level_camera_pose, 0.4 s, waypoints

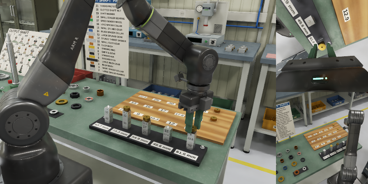R 187 384 676, 0 100 0, 79 0 61, 32. Base. Camera 468, 1 37 93, 100 -2 0
R547596419500600500579500561032 B500500500

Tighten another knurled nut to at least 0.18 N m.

R547596419500600500548500588000
